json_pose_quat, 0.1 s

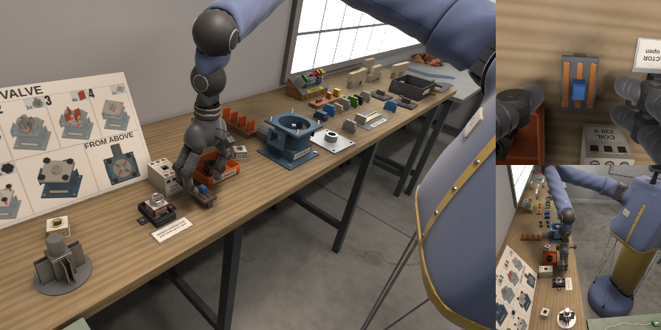R 663 -52 927, 1 0 -100, 42 91 1, 65, tips 0 -44 177, 15 43 178, -15 43 178. Base. Camera 364 575 1424, 24 -81 -54, -93 -35 10
{"arm": {"position": [0.663, -0.052, 0.927], "rotation": [0.004, 0.214, 0.977, 0.003], "gripper": 0.065, "thumb": [0.000, -0.044, 0.177], "index": [0.015, 0.043, 0.178], "middle": [-0.015, 0.043, 0.178]}, "base": [0.000, 0.000, 0.000]}

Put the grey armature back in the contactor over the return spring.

{"arm": {"position": [0.664, -0.053, 0.910], "rotation": [0.003, 0.214, 0.977, 0.002], "gripper": 0.055, "thumb": [0.000, -0.040, 0.177], "index": [0.015, 0.039, 0.178], "middle": [-0.015, 0.039, 0.178]}}
